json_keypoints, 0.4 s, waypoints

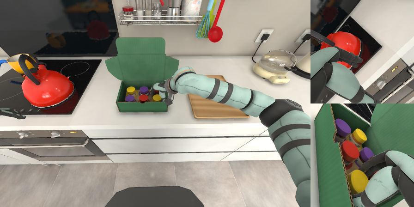R 525 -24 961, 9 8 -99, 72 68 12, 45, tips 14 10 105, 18 67 106, 3 67 105. L 329 450 1037, 0 0 -100, -100 0 0, 81, tips 13 10 103, 18 -89 104, 3 -89 105. Base. Head -2 42. Camera 141 -1 1366, 66 -2 -75, -3 -100 0
{"right": {"points": [514.7, -34.3, 1080.4, 502.1, -46.4, 957.4, 548.5, -2.1, 965.3], "thumb": [13.6, 9.8, 104.9], "index": [18.2, 67.3, 105.7], "middle": [3.0, 66.7, 105.3]}, "left": {"points": [328.9, 450.1, 1157.0, 278.4, 450.0, 1037.1, 379.0, 449.9, 1036.9], "thumb": [12.7, 10.3, 103.3], "index": [17.8, -89.0, 104.3], "middle": [3.5, -89.5, 105.3]}, "base": [0.0, 0.0, 0.000], "head": [-0.030, 0.728]}

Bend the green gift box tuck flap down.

{"right": {"points": [514.5, -34.2, 1090.4, 500.2, -47.9, 967.1, 550.1, -0.3, 975.6], "thumb": [12.4, 8.0, 104.9], "index": [18.1, 71.1, 105.7], "middle": [3.0, 69.9, 105.3]}, "left": {"points": [333.2, 442.1, 1161.6, 284.8, 441.9, 1040.9, 385.4, 441.8, 1042.4], "thumb": [12.7, 9.3, 103.8], "index": [17.8, -88.0, 104.8], "middle": [3.4, -88.0, 105.3]}, "base": [0.0, -0.1, 0.000]}
